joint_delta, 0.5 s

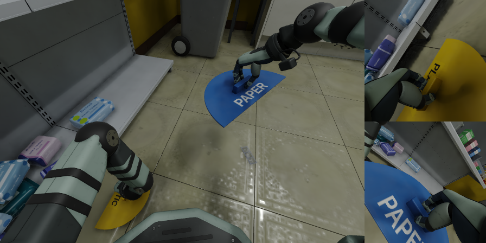R joints 165 22 0 93 -12 -47 -44, 520 -233 502, 0 0 -100, 71 71 0, 11, tips 13 24 104, 18 49 105, 4 48 105, -10 45 102. L joints 94 -7 19 105 55 21 77, 403 216 31, -1 0 -100, -56 -83 1, 12, tips 14 -27 104, 18 -53 104, 3 -50 105, -10 -47 102. Torso joints 52. Base. Head -6 48. Camera 131 -9 784, 66 -7 -74, -10 -99 0

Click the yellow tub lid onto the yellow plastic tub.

R496486514494514511531489t499513496i499492497m499496498r500497499 L522503507525505497507488t500489497i500505499m500506498r500502499 B500500500 E499500
